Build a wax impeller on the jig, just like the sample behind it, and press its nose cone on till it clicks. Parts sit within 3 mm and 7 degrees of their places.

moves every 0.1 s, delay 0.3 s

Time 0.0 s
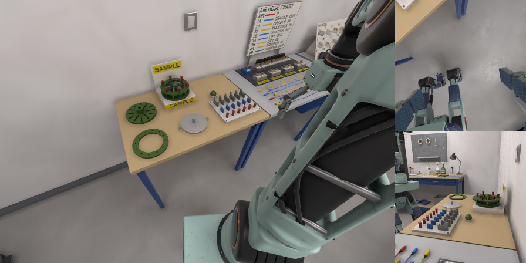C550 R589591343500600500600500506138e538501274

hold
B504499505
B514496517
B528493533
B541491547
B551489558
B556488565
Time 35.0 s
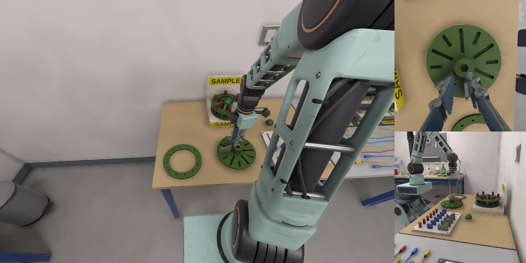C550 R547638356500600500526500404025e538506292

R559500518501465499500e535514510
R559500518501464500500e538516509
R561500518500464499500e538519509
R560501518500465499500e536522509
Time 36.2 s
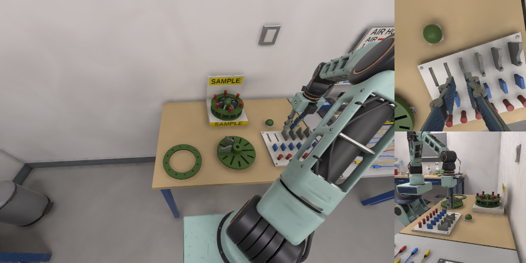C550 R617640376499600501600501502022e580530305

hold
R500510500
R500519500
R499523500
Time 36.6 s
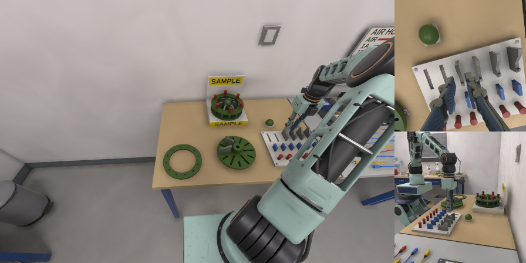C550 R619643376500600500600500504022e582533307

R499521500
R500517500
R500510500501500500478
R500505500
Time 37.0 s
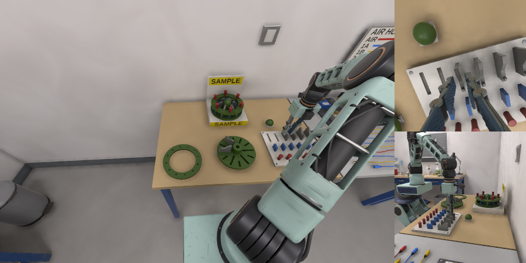C550 R618651376500600500600500504022e583535308

hold
hold
R500500500
hold
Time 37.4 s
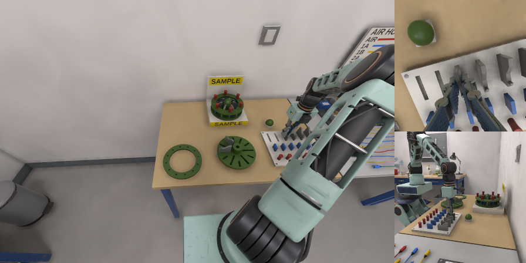C550 R618655376500600501600500504008e584537309

R500498500
R500489500
R500478500
R500467500
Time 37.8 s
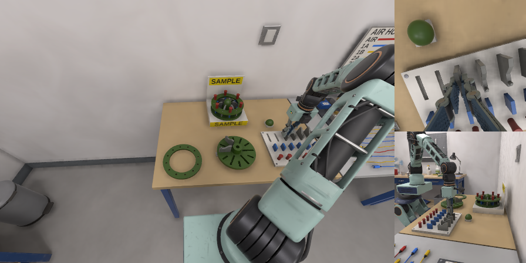C550 R618655376500600501600500504007e584537309

R498462499
R488465495499502500500
R476474489499505500500
R463483482500507500500
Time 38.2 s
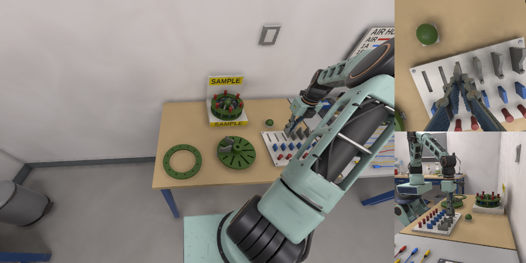C550 R618644376500600501600500504007e582533307

R453490476500509500500
R447496474499510501500
R447499475499511501500e473478482
R448500475499511501500
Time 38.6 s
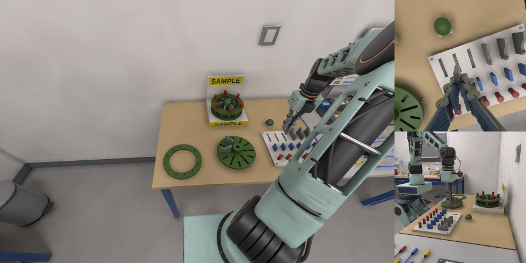C550 R606634370501600501600499496007e574523301

R449500474499511501500
R447500474500511501500
R448500474500511501500
R449500474499511501500
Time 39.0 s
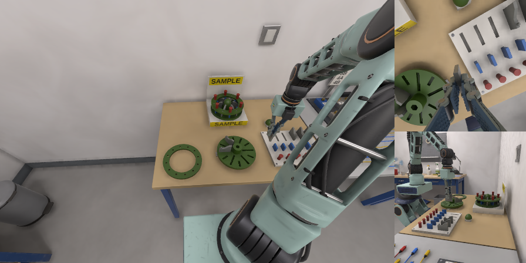C550 R583633360501600501598499480007e561512293

R448501475499510501500
R452502477499509501500
R457504479499508501500
R465508483500506501500
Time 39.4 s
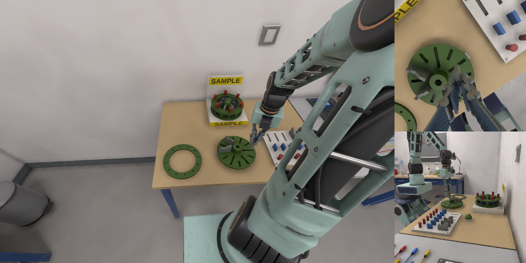C550 R560633349501600501593500464007e547505285

R477513489500503501500
R488521495500502501500
R497525499
R500522500
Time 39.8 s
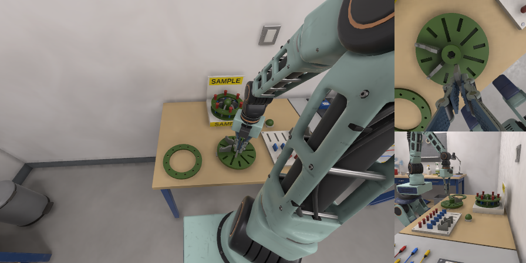C550 R543636341501600501589500455007e539502279

R500515500
R500507500
R500502500
hold
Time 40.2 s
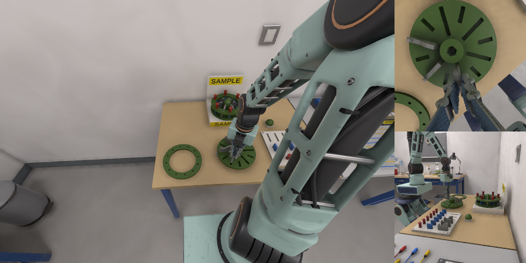C550 R541645340500600500589500453007e542504286

hold
R500505500
R500511500
R500513501
R500510501
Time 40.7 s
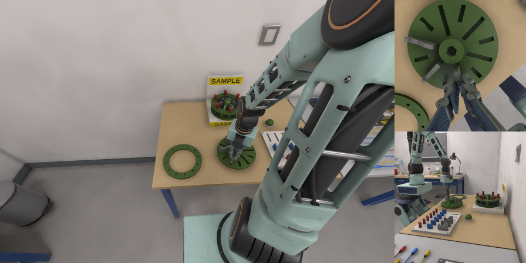C550 R541647340500600501589500454007e542505288

R500506500
hold
hold
R500502500500500500515
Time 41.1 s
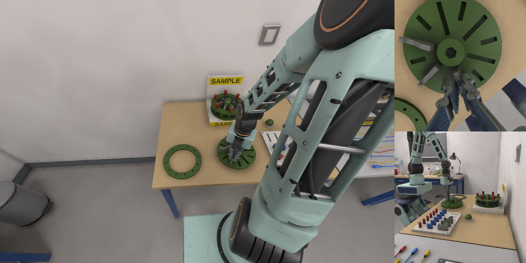C550 R541651340500600501589501453007e543507293

R500502500500500500513
hold
hold
R500493500
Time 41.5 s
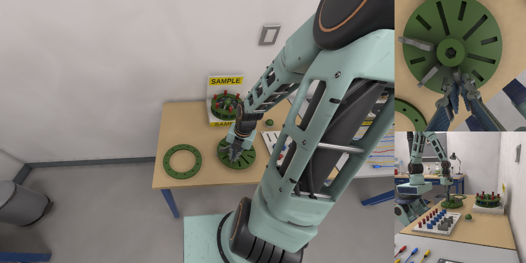C550 R541651340500600501588501453010e543507293

R500481500
R501474500
R503474501500499500505
R513480506499498500500
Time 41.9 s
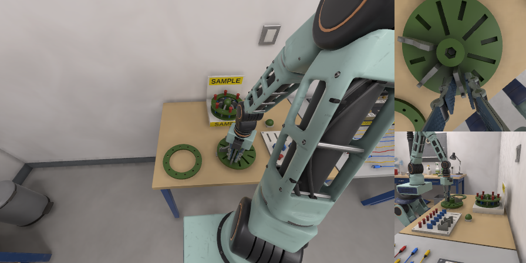C550 R541651340500600501589501453020e543506292

R528486512499496500500
R542492518500494500497e519504506
R550496522500492500500
R554499524500491500500
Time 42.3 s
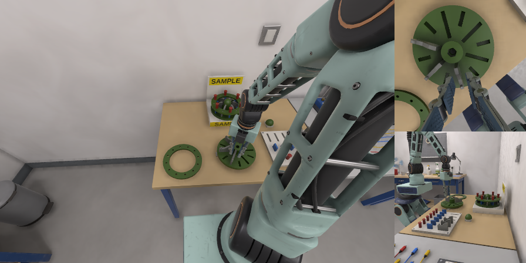C550 R544640341500600501589500455025e541503283

R555500524500490499500
R555500523500490499500
R555500524500489499500
R556500525500489499500
